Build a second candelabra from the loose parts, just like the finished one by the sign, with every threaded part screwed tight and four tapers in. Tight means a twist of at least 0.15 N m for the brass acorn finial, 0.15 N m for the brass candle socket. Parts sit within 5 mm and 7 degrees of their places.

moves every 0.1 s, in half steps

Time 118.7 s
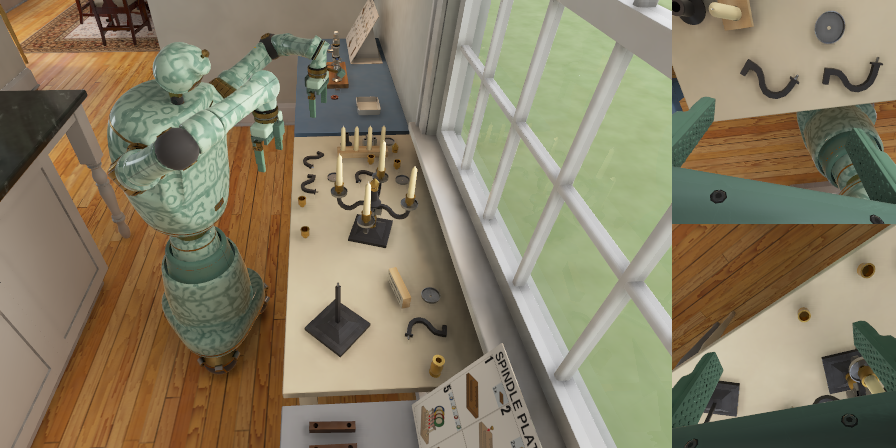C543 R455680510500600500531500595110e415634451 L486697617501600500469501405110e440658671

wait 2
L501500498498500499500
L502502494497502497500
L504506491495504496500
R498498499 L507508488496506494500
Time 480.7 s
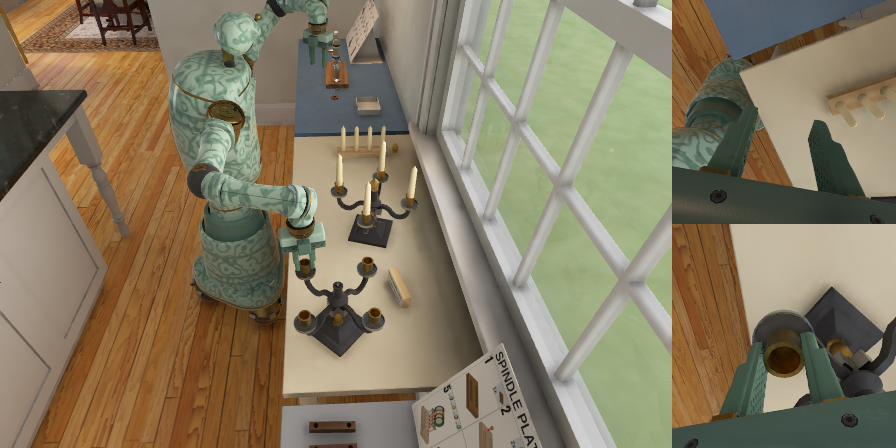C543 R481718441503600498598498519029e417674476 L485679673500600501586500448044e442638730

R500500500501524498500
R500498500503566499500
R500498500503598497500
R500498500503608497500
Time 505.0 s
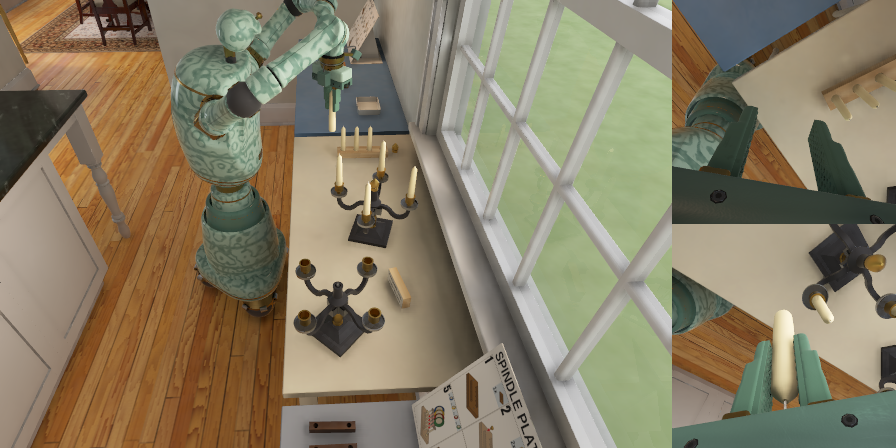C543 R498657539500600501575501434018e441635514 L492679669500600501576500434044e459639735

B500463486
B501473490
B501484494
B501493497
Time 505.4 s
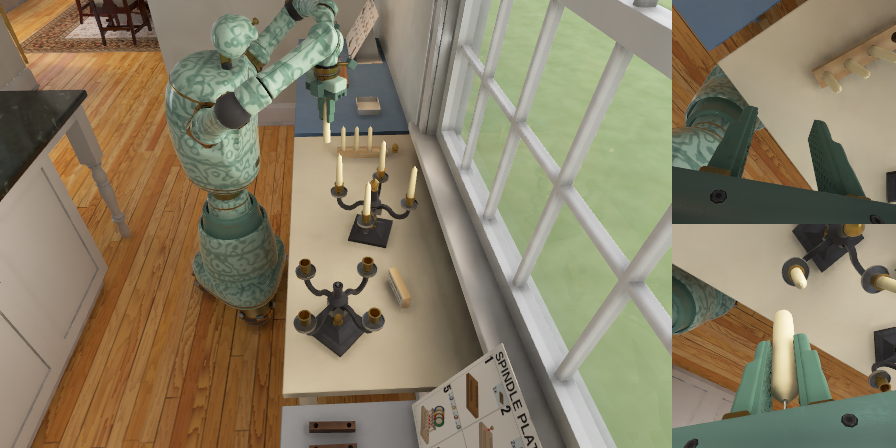C543 R495657526500600501574501432018e437635500 L493679656500600501574500433044e461639721

B502494497
B506489495
B510481492
B514474489
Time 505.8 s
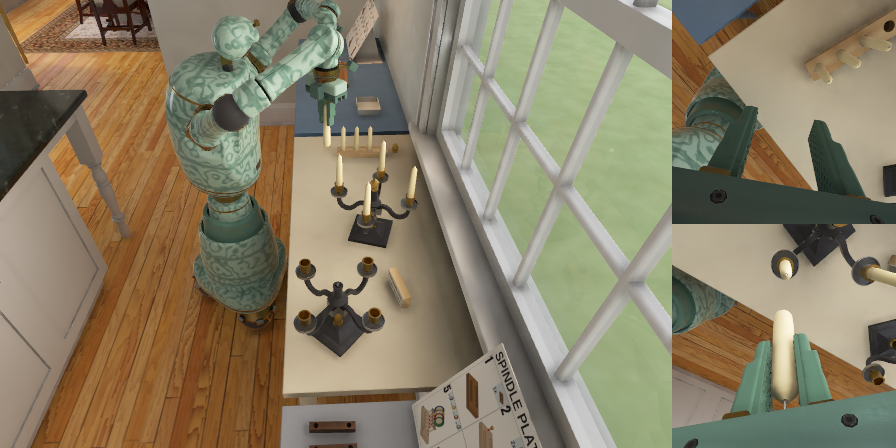C543 R495657518500600500572500431018e437635494 L496679648500600500573500431044e465639714

B517469486
B520464484
B522460483
B524456482
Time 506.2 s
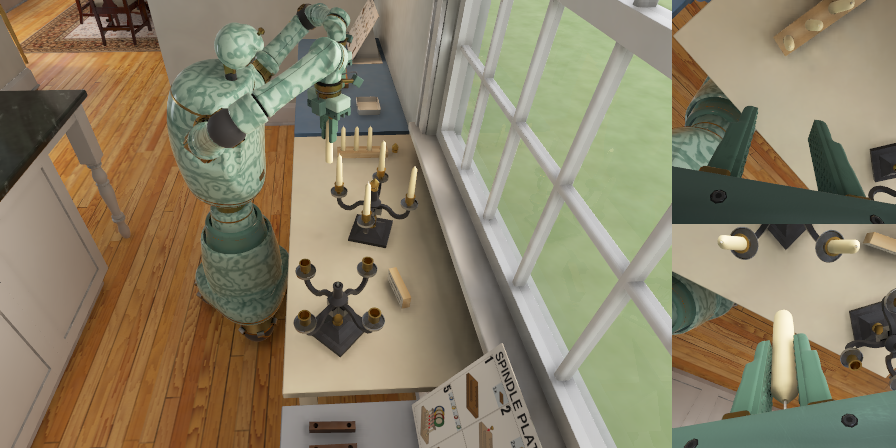C543 R497657496500600501569500428018e438635476 L504679626500600500569500428044e475639695

B525454480
B524454480
B524455480
B523458482
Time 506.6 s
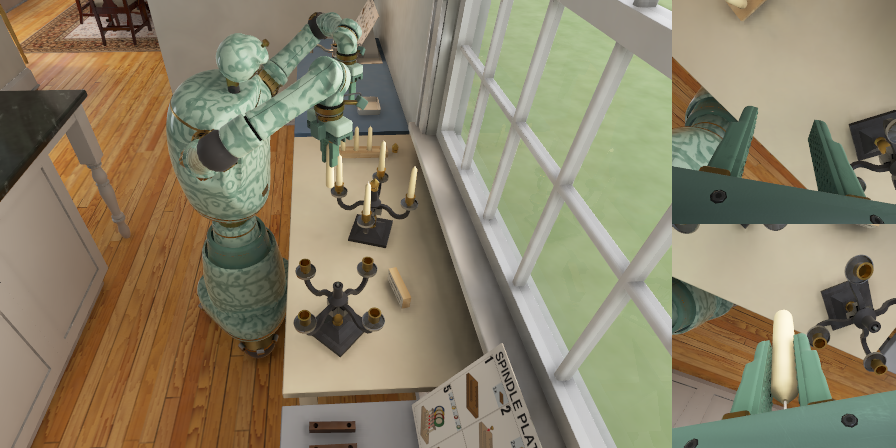C543 R498657469500600501565501424018e437635452 L512678598500600501565500424044e487639668

B521461483
B518465485
B515471488
B512478491
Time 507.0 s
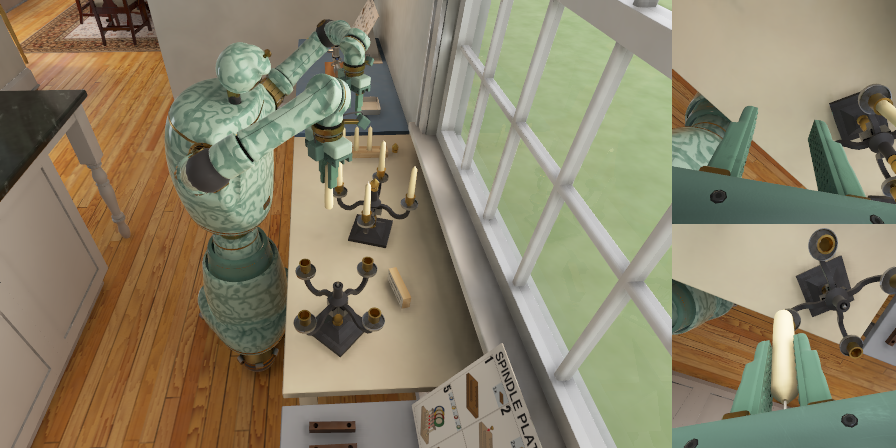C543 R497657449500600501562501421018e436635435 L516678578500600501562500421044e496639648

B509485493
hold
hold
hold
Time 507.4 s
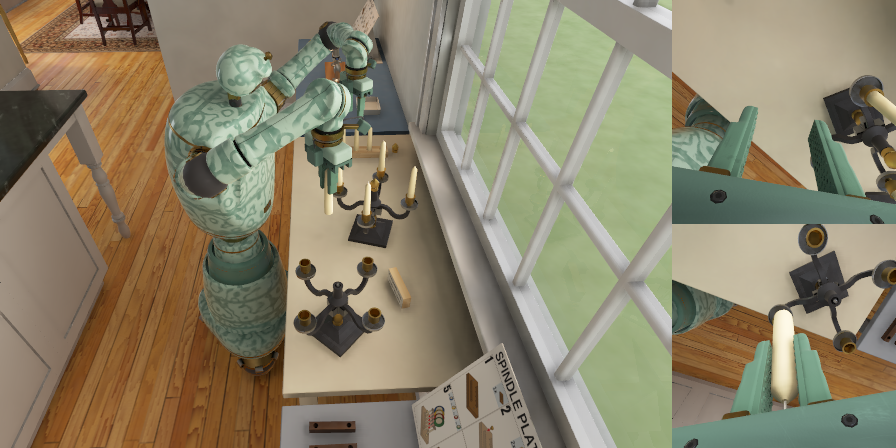C543 R497657446500600501561501421018e435635430 L517679574500600501561500421044e498639643

hold
hold
hold
hold
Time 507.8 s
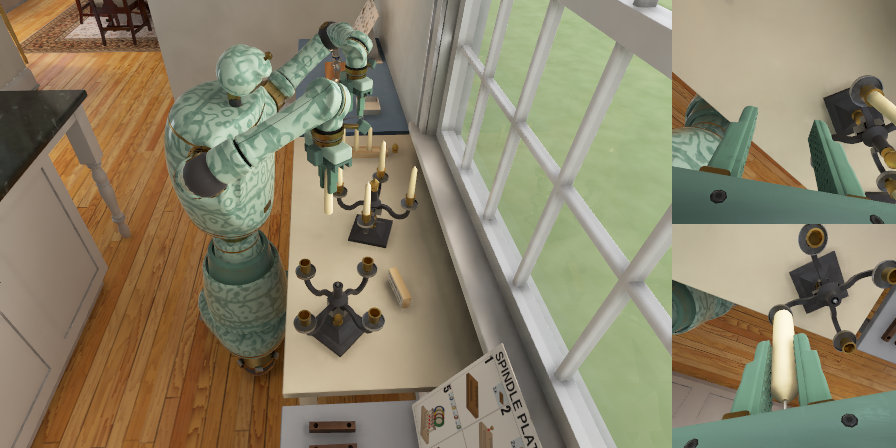C543 R497657446500600501561501421018e435635430 L517679574500600500561500421044e498639643

R495506492500504500500
R491516479500510500500e481506488
R484532459500522500500
R477542444501536498500
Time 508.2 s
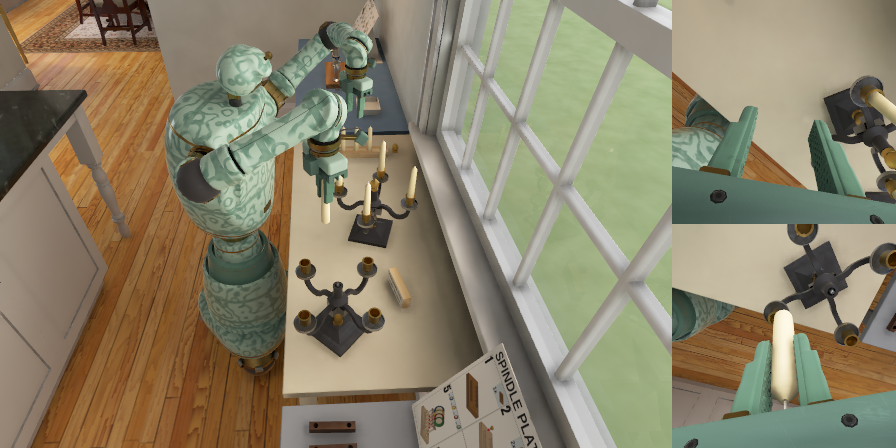C543 R495662440500600501551501414018e432637427 L517679575500600500561500421044e498639643

R474552430501550498500
R471558425502560501500
R470562422502566501500
R470560422500568500500
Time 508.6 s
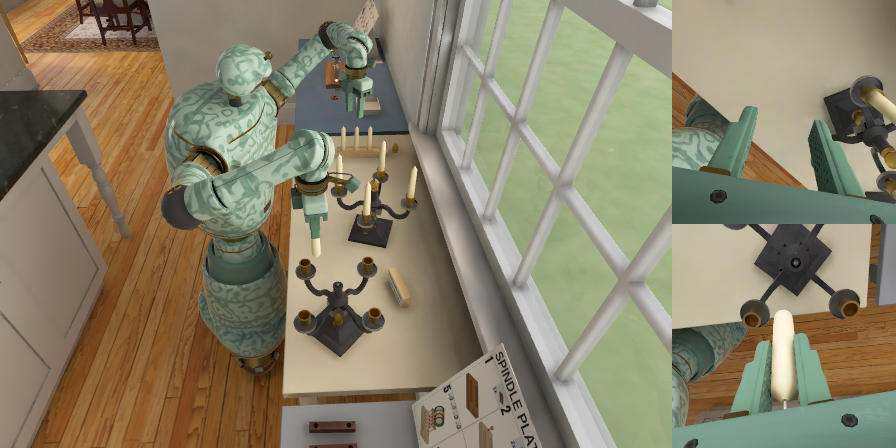C543 R489675424501600502508502400018e424648419 L517679574500600500561500421044e498639643

R470560422500568500500
R470560422500564500500
R472556427500556500500
R475548437500544500500
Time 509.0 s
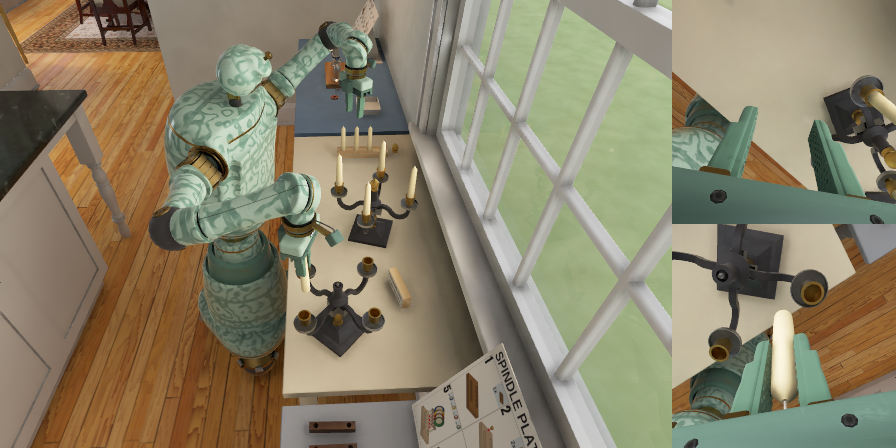C543 R483688408501600502464502407018e416658414 L517679574500600500561500421044e498639643

R483534455500528500500
R489522472500516500500
R494510487
hold
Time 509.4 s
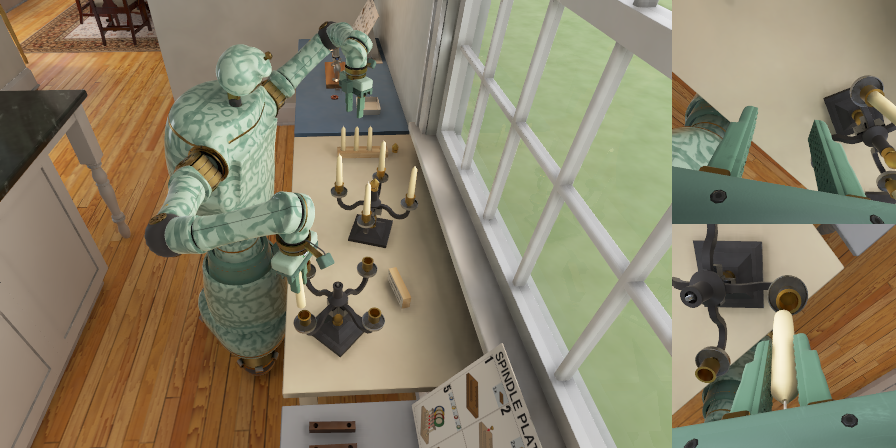C543 R481692403501600502455503411018e414662413 L517679574500600500561500421044e498639643

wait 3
R500500500
R501500498
R502502494
R503504493
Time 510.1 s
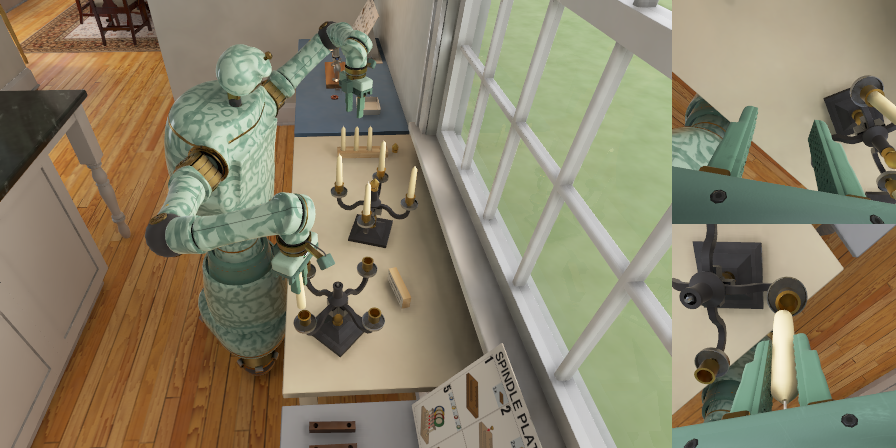C543 R481692402501600502455502411018e414662413 L517679574500600500561500421044e498639643

R503504493
R503504493
R503504493
R503506493
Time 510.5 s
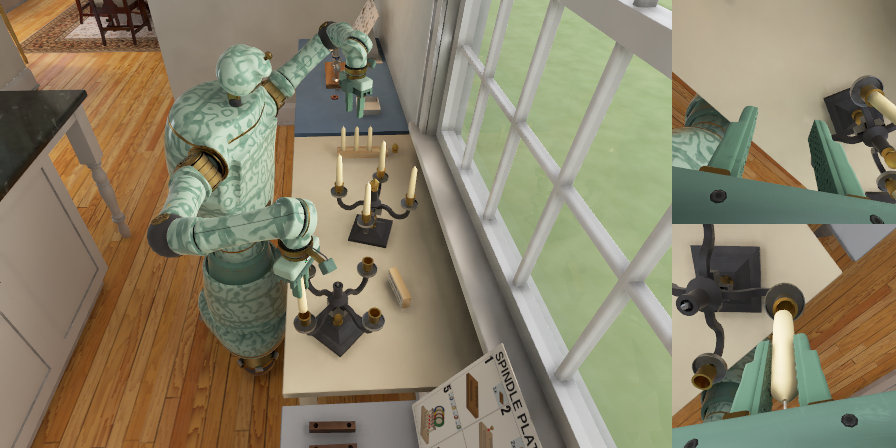C543 R482694400501600502455503411018e415662413 L517679574500600500561500421044e498639643

R502506494
R501508496
R501508498
R500508500
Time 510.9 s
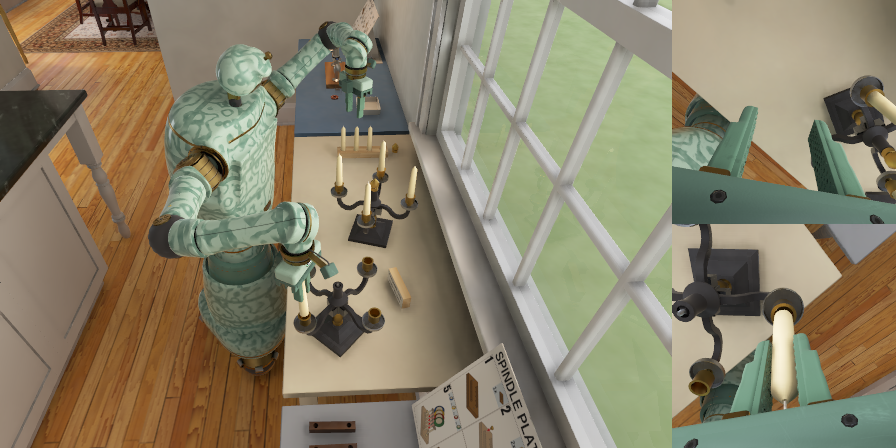C543 R483695399501600502455502411018e415663413 L517679574500600500561500421044e498639643

R499510502
R497510501
R497510501501500498500
R500510500501500496500
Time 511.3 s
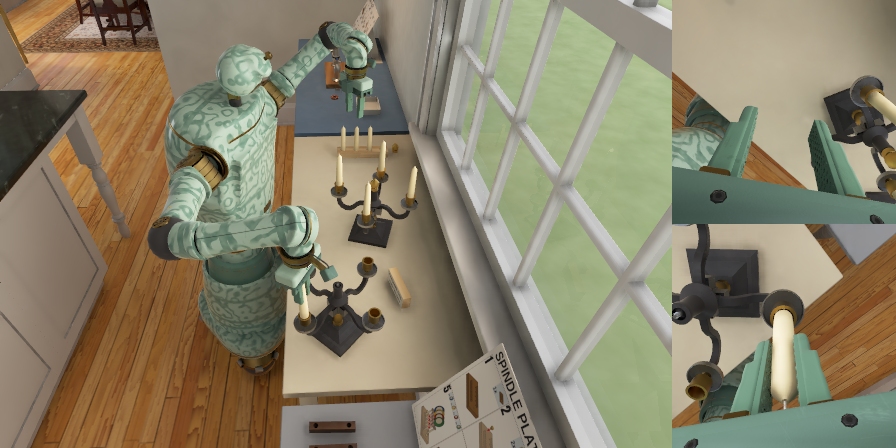C543 R482698399502600502455503411018e415664412 L517679574500600500561500421044e498639643

R500510500503500497500
R497510501504500495500
R497510501504500495500
R499508502503500497500
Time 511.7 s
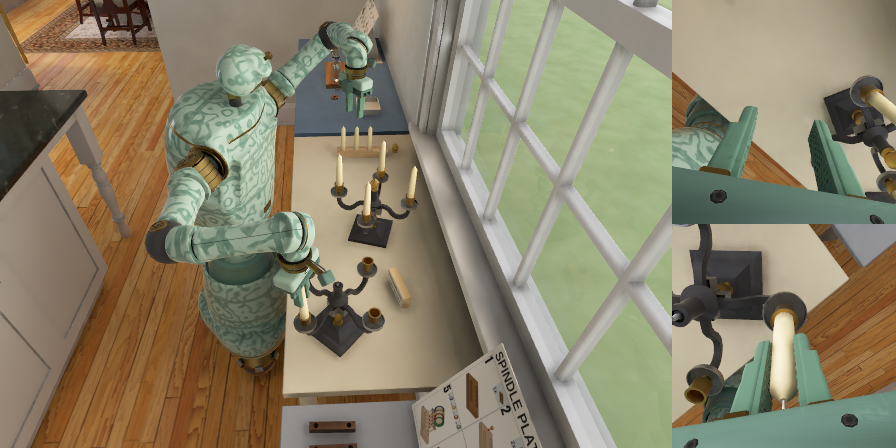C543 R482700399504600504455506411018e413666412 L517679574500600500561500421044e498639643

R501510503503500499500
R501510503
R499508502
R499506502
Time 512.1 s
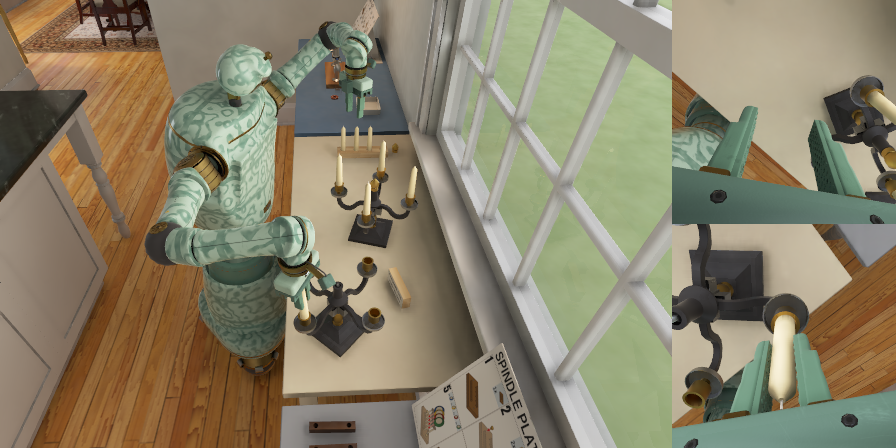C543 R482702399505600505455507411018e412667412 L517679574500600500561500421044e498639643

R499504502
hold
hold
R500500500500500500500
hold
hold
R500500500
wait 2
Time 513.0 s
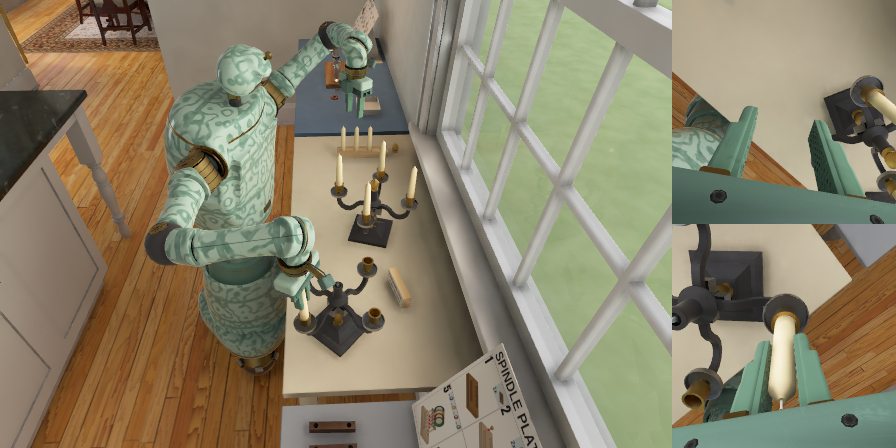C543 R482702399505600505455506411018e412667412 L517679574500600500561500421044e498639643

hold
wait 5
R500500500500500500516
hold
hold
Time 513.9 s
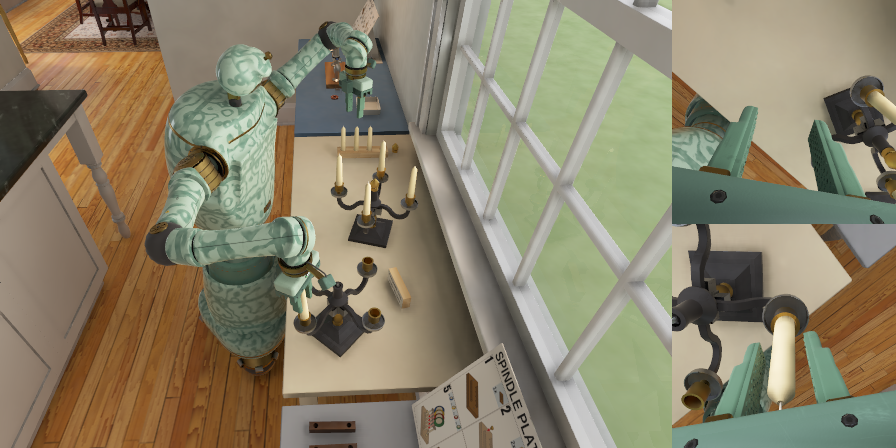C543 R483703399505600505455506411034e413667412 L517679574500600500561500421044e498639643

hold
R497496501 L499500502
R497492501 L502506511500498500500
R498484499502500501500 L508516524500492500500
R498466499 L514530548500480500500
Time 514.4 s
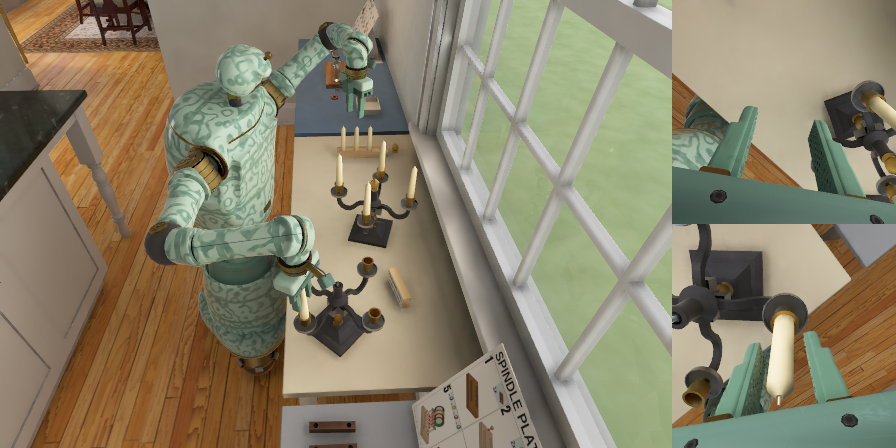C543 R482701399505600505455507411034e413667412 L518680577500600500563500422044e497640645

R496446499 L521544568500466500492
R496430500 L525552585500450500500
R496424500498498499500 L527556592500438500500
R496420509498490499500 L528558594500430500500
